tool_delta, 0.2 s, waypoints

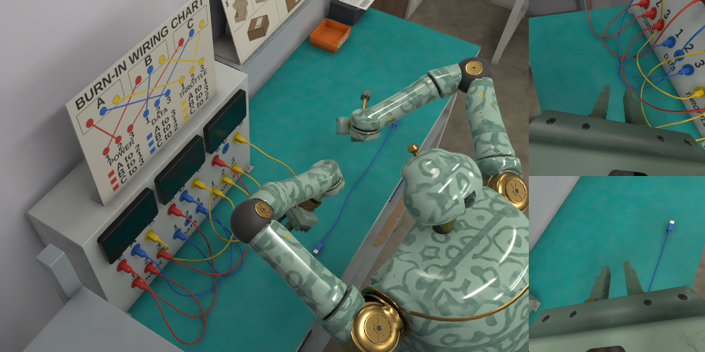R 258 1226 1155, -3 74 67, 100 0 5, 25. L 24 1231 784, -61 74 -29, -43 0 90, 25. Base. Camera 1369, 0 78 62, 100 0 0

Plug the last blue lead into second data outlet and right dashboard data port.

R513546532490501511500 L462495484510500488500 B500500500
